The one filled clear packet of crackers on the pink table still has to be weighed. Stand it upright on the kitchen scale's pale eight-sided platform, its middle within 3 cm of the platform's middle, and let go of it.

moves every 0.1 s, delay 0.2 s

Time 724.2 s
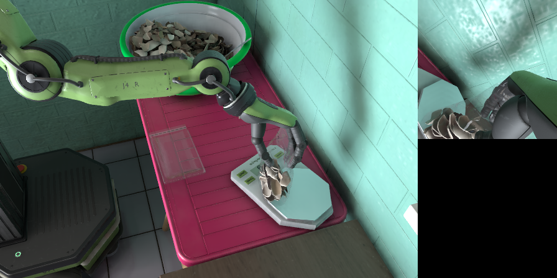C548 R536649376517587454598491519022t516529624i521565625m504566624r487562622e432601391

R515508504500497499500
R510509503
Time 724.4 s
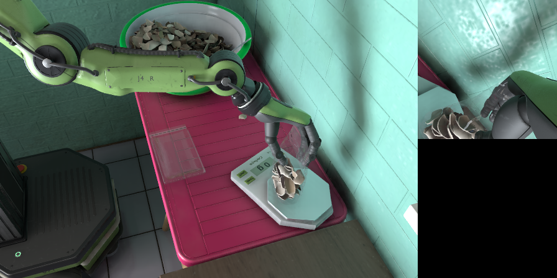C548 R541650377518587455597491522022t516529624i521565625m504566624r487562622e437596395

R505509502500498500500
R502509501
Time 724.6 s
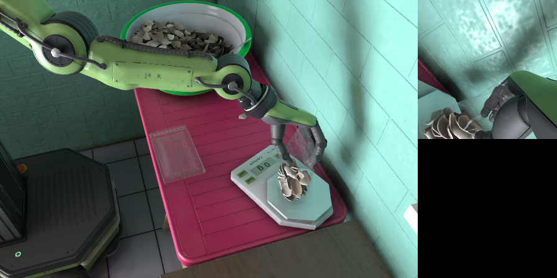C548 R543651378519587455597491523022t516529624i521565625m504566624r487562622e439595396

R501507500
R501504500500499499500
